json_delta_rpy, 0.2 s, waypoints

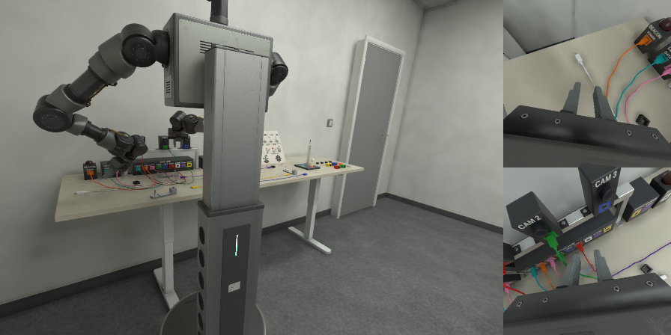R 632 15 194, 62 -12 -77, -20 -98 -1, 26. L 405 384 94, 39 58 -72, 83 -56 0, 25. Base. Camera -838 346 429, 84 -49 -23, -49 -87 6

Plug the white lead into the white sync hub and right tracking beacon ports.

{"right": {"position": {"x": -32.1, "y": -51.2, "z": -31.4}, "rotation": {"roll": -0.2, "pitch": 0.2, "yaw": -18.7}}, "left": {"position": {"x": 17.7, "y": 48.3, "z": -10.4}, "rotation": {"roll": -1.7, "pitch": 1.1, "yaw": 12.3}}}
